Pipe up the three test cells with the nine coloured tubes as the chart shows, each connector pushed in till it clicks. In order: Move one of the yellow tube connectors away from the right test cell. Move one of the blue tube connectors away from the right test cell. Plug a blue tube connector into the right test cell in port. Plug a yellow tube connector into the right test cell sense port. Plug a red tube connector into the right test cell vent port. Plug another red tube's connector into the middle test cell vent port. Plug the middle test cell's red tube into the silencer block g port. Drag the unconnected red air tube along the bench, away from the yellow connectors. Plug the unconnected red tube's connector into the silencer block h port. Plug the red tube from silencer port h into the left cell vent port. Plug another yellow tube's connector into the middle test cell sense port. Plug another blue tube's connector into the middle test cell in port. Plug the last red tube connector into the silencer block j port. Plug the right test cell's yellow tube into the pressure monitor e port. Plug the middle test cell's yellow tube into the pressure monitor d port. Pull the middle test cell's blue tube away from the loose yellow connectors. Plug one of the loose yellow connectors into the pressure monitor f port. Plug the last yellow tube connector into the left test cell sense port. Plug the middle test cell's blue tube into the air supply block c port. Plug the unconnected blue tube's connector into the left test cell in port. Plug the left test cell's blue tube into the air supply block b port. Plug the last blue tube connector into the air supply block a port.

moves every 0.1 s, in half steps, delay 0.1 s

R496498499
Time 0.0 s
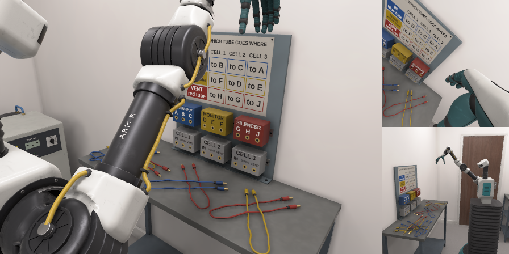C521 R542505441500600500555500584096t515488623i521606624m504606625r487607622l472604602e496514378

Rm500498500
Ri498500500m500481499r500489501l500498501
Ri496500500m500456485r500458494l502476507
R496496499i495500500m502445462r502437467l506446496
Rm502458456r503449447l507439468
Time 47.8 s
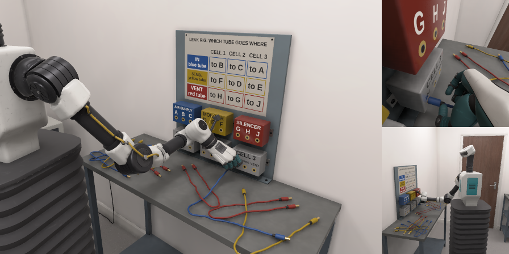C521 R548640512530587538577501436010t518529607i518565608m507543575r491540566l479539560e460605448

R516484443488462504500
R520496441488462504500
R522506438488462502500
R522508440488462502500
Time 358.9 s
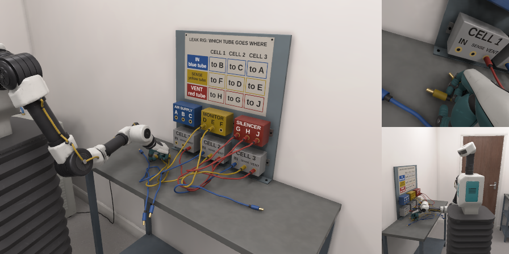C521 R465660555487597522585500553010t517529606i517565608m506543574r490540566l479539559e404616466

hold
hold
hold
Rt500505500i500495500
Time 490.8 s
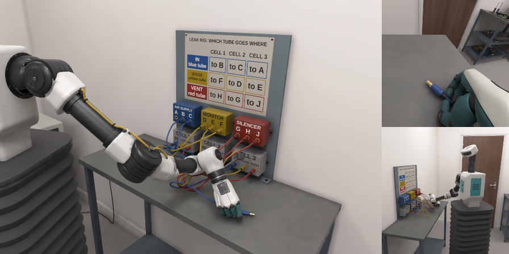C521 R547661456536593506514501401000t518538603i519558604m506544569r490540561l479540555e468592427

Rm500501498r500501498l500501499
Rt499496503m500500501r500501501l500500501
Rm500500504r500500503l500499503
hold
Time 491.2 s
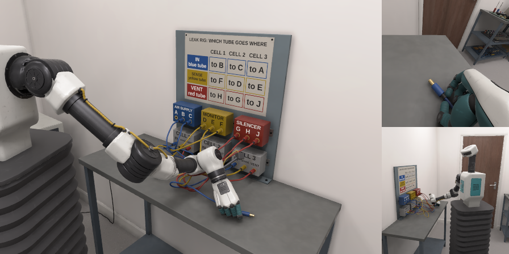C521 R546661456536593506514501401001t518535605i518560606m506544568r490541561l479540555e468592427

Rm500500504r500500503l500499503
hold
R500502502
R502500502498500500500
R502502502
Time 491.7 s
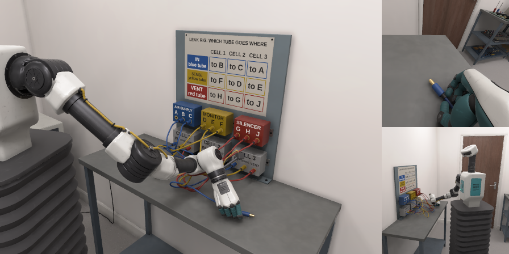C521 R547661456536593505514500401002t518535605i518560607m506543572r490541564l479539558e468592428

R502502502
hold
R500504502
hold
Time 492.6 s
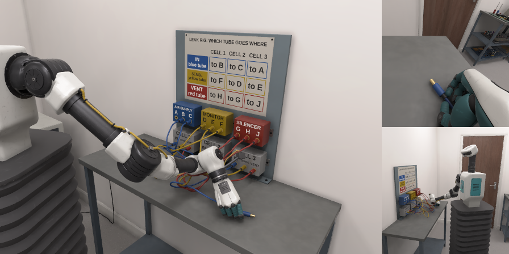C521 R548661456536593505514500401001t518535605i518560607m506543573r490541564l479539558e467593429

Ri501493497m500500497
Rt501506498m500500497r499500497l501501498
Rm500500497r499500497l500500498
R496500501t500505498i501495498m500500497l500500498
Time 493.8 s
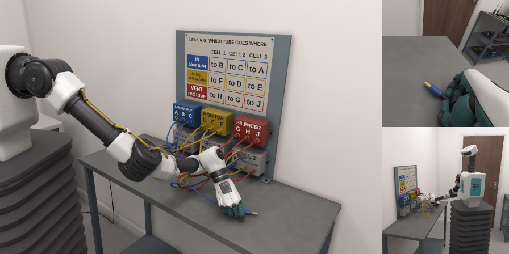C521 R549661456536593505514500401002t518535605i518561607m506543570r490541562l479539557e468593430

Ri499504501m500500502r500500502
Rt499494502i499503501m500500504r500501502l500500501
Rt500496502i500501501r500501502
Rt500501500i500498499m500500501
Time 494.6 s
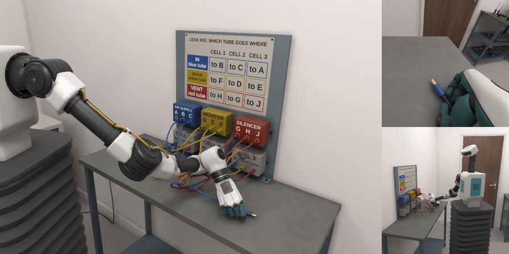C521 R549661456536593505514500401001t518535604i519558605m507543572r490540563l479540557e468593431

Rt498493503i498507504m500500502r500500502l500500502
Rt498492504i498508504r500500502
Rt499494503m500501501r500500501l500499501
Rt499495503i499505503r500500501
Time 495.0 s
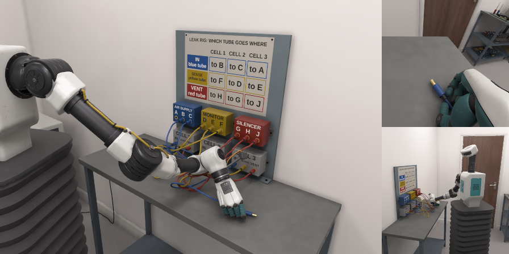C521 R549661456536593505514500401007t518531605i518563607m507543573r490540565l479540559e468593431

hold
hold
hold
Rt499497501i499502501
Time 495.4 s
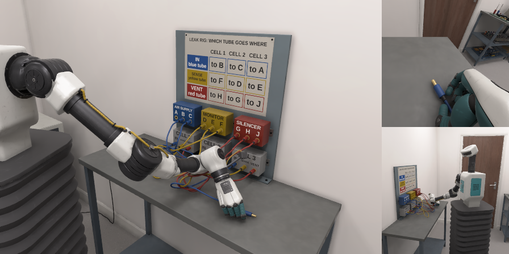C521 R549660456536593505514500401010t518530606i518565608m507544574r490540566l479539560e468593431

R500504500
R504504497
R504504497
Rt500499501i499501501
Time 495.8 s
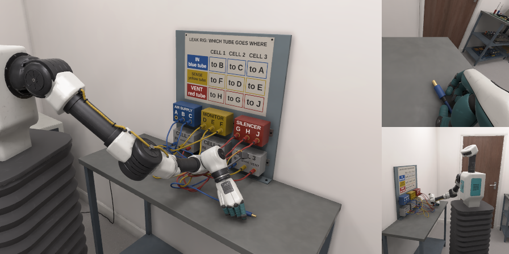C521 R550660456536593505514500401011t517528606i517565608m507544574r490540566l479539560e468593431

hold
Rt500500501
Rt501501501i500500501
hold
Rt501502501
Rt500502500
Rt500502499i499500501
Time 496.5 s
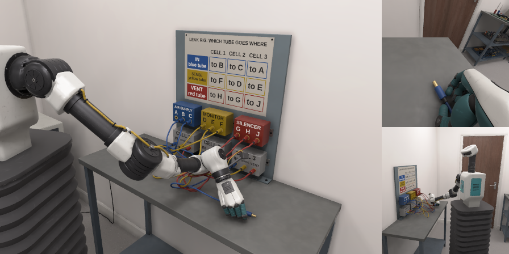C521 R550660456536593505514500401010t518529606i518565608m507544574r490540566l479539560e468593431

hold
R498504500i500500501
hold
Rt500500501
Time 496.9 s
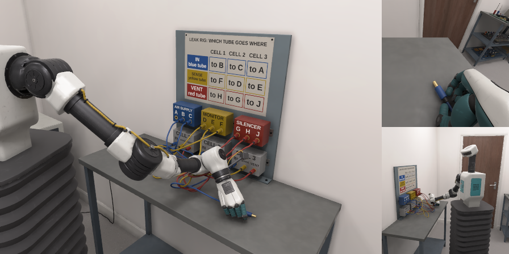C521 R550661455536593504514499401008t518531605i518563608m507544574r490540566l479539560e468593431

hold
Rt500499501
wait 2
Rt500499501
hold
Rt500498502i499501501
hold
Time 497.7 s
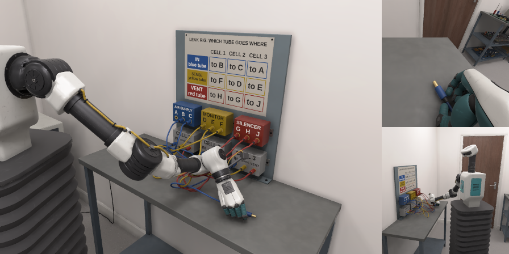C521 R550660456536593504514499401007t518531606i518563608m507544574r490540566l479539560e468593431

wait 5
Rt499497502
hold
hold
hold
Rt500496502
hold
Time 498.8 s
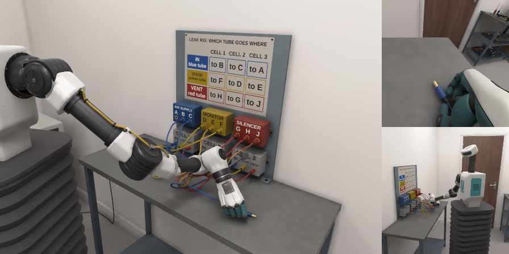C521 R550660456536593505514500401007t517531606i518563608m507544574r490540566l479539560e468593431

hold
hold
hold
hold
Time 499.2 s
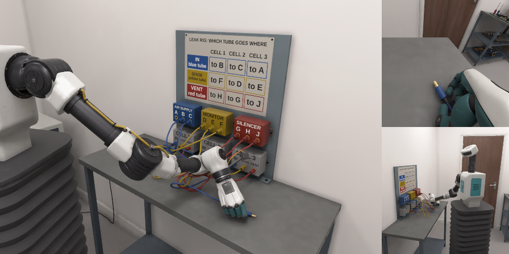C521 R550660456536593505514500401008t518530606i518563608m507544574r490540566l479539560e468593431

hold
hold
hold
Rt499497502
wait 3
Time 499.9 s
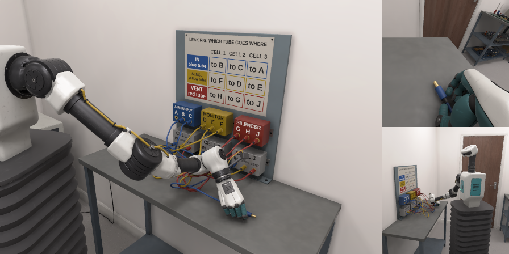C521 R550660456536593505514500401008t518530606i518563608m507544574r490540566l479539560e468593431

hold
Rt499497501
hold
Rt499498501i499502501
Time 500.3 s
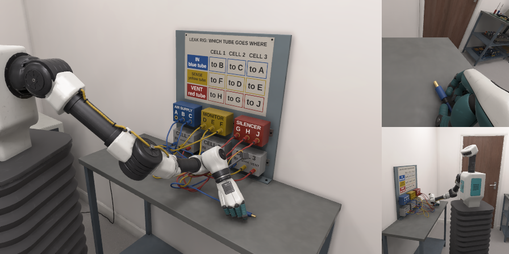C521 R550660456536593505514500401009t518530606i518563608m507544574r490540566l479539560e468593431

Rt499498500
Rt499499500
hold
Rt499499499
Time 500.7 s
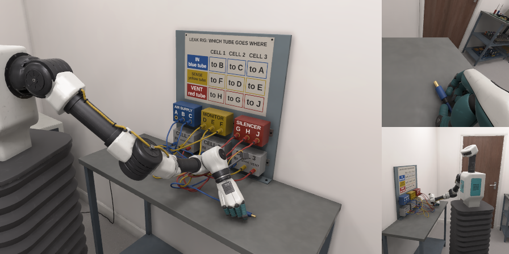C521 R551660456536593505514499401009t517529605i518564608m507544574r490540566l479539560e468593431

Rt499500499
hold
Rt500501501
Rt501501501
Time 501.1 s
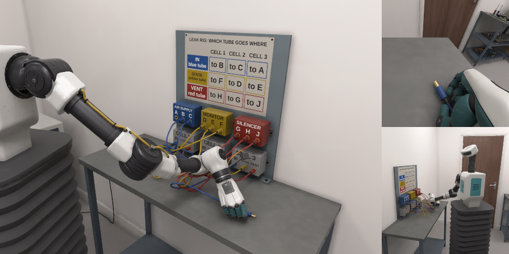C521 R551661456536593504514499401009t516529605i518564607m507544574r490540566l479539560e468593432

hold
Rt501500501
hold
Rt500500502i499500502
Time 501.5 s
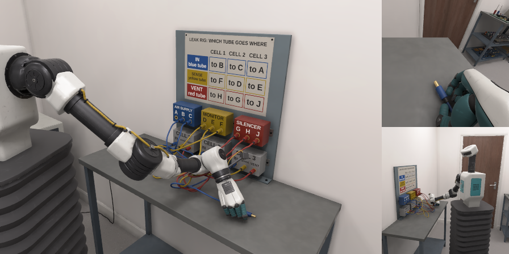C521 R551661456536593504514499401008t517531605i518564608m507544574r490540566l479539560e468593432

hold
hold
R496502503504512501500t500498501i499502501
R496502503506526503500t500497501i499503501
R495500505506534503500
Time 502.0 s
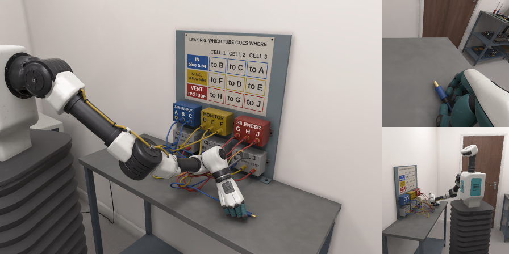C521 R551660456536593504509501400009t517530607i518564608m507544574r490540566l479539560e468593434

R495500505504536501500
R493500505506538501500t500499500i499502501
R493502505506538501500t500500499i499502500
R492504503506534501500t500501499
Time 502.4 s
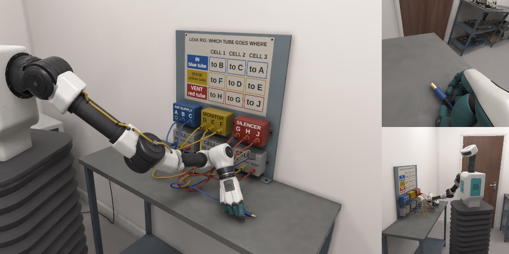C521 R551660456536593499484505401012t517528607i517565608m507544574r490540566l479539560e469592446

R492506503506528501500
R492506503504518501500
hold
R490506503i499501502
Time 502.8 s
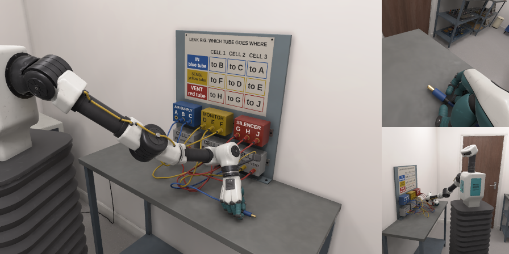C521 R551660456535594495468507405011t517529607i518565607m507544574r490540566l479539560e470590455

hold
Ri499501503
Ri499502503
hold
R491504505i499502503
R489502506
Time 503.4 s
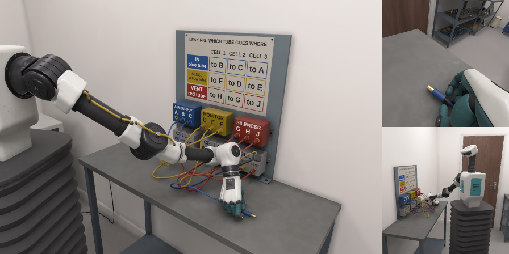C521 R551660456535594495468506405010t517529606i518565607m507544574r490540566l479539560e470590455

R489502506i499502503
R490506503
hold
R492508503
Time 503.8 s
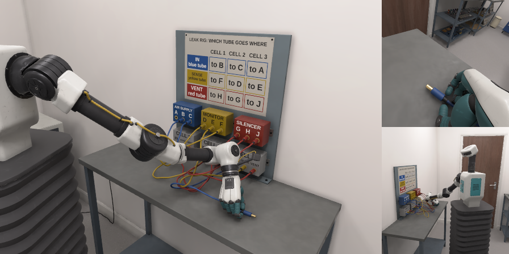C521 R550660457535594495468506406010t517529606i518565608m507544574r490540566l479539560e470590454

hold
hold
Rt500505500i500496501
Ri500495500
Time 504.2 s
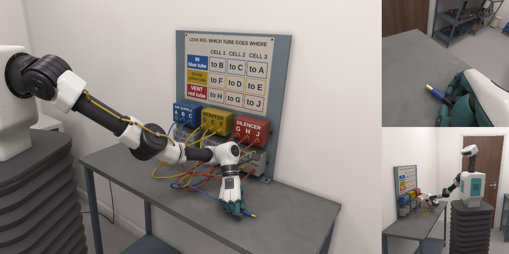C521 R550660456535594494468506406009t517530606i518564608m507544574r490540566l479539560e470590455

hold
Rt500502500i500495500
Ri500496501
R494504503t500501500
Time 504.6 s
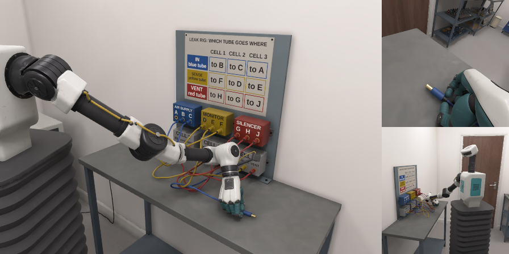C521 R550661457534594495468507406001t518534606i519558606m507544574r490540566l479539560e470590455

Rt500498500i500501501
Rt500501499i500499500m500500499r500500499l500500499
Rt501505497i501496498m500500497r500500497l501500497
Rt501508496i501494497
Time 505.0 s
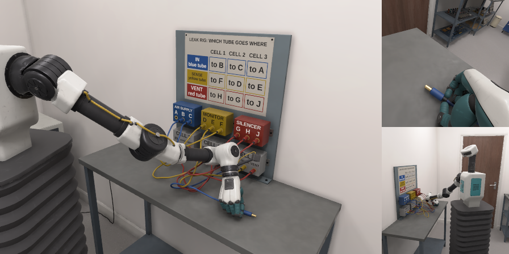C521 R550661457534594495468507406000t518535605i519556605m507544572r490540564l479539558e470591454

Rt501508496i501493497m500500497r500500497l501501497
Ri501493498m500500497r500500497l501501497
Rm500500497
Rm500500497r500500497l500500498
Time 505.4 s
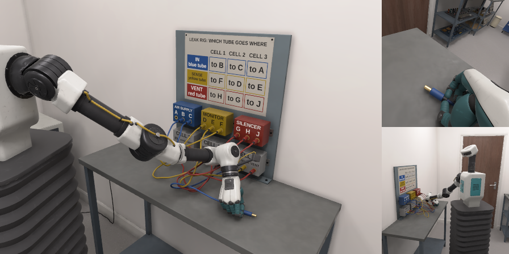C521 R550661457534594495468507406000t518536605i519555606m507544569r490540561l479540555e470591454

Rt500508497i501493498m500500497r500500497l500500498
Rm500500497l500500498
R494500503
R494496501i501492497m500500497r499501498l500501499
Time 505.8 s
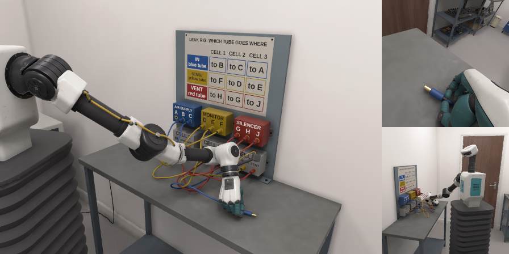C521 R550661457535594495468507406000t518536606i519555606m507544565r491540558l479540553e470591454

R494492501
R494484501t501509496m500501498l500501499
R496482499t501508496i501493497r500502499l500501499
R495484497t501505497i501496498
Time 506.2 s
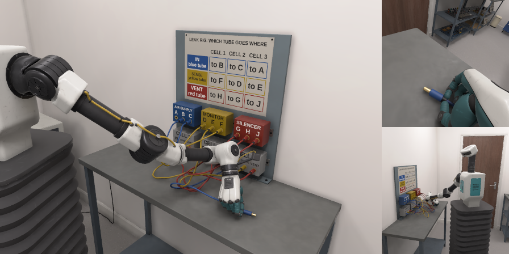C521 R550659457534594495468507406000t518536606i519555607m507545563r490541557l478541552e470591451

Rt501505498i501496499
Rr500501500
Rt500505498
R496492501m500500501
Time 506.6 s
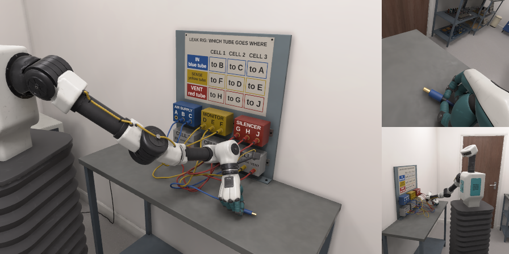C521 R550659457534594495468507406000t518535607i519555608m507545563r490543556l478541551e470591450

R485478496498496498500
R473464494494492497500
R467456493487484494500t501506497
R467456494483474492500t501507497i501494497
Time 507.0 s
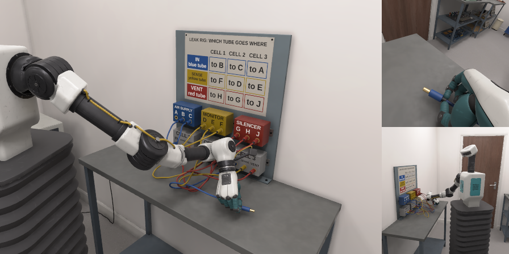C521 R546653456537593493473503404000t517535607i519555608m507545564r490543556l478541551e471591438

R469464496479470491500t501508496m500500499
R467472498478470489500t501509496i501493496
R465478499478470485500t501510495i501492495
R461482495479470483500t501509495
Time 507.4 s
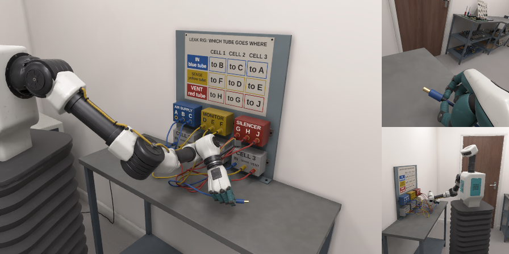C521 R539647455548587488497488401000t517536607i519555608m507545563r490543556l478541551e468591426

R455486494481470480500t501507496i501493497
R447490495481472480500t501508495i501493496
R439490498483472480500t501509495i501492496
R430490502487470478500t501510495i502491495
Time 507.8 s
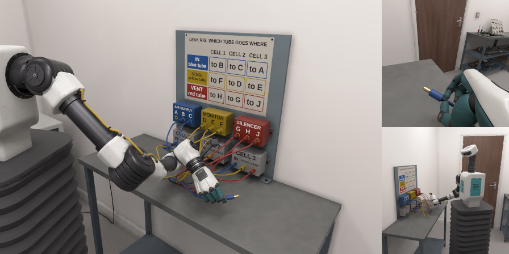C521 R530645454560579489513477404000t517536606i519555608m507545563r490543556l478541551e461595417

R420486509489468477500
R413482516491468481500
R409474531494472485500
R405466543496474488500
